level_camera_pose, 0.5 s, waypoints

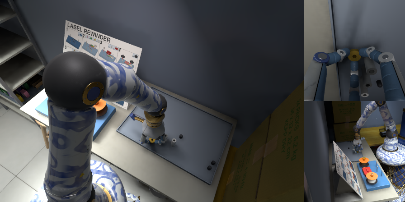R 30 736 360, 0 100 0, 84 0 55, 21, tips 0 -18 147, 16 10 146, -16 9 146. Camera 756, 3 79 61, 100 -4 0
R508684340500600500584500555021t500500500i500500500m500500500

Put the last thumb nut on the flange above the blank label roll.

R502667343500600500575500566007t500510496i488493494m514492493
